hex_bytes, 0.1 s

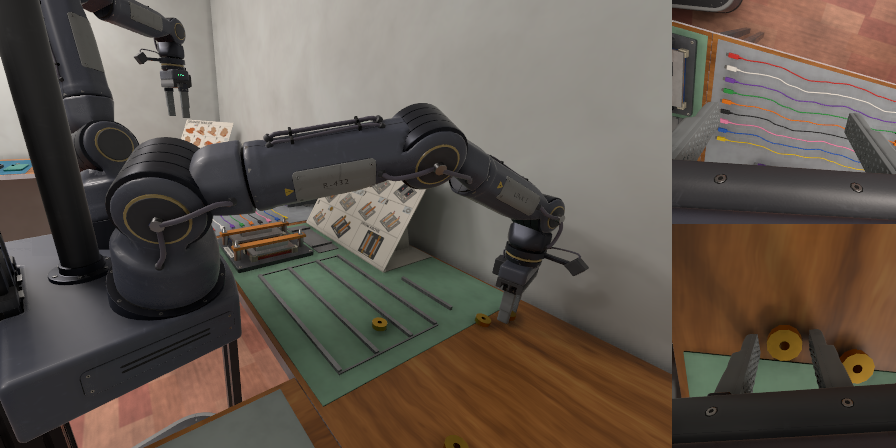R 382 392 566, 0 100 0, -70 0 -71, 43. L -494 43 1058, 0 100 0, -70 0 72, 110. Base. Camera 408, 1 35 94, 100 -4 0

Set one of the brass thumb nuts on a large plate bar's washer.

8068037FF8008008009CD800800800800800800000800800800
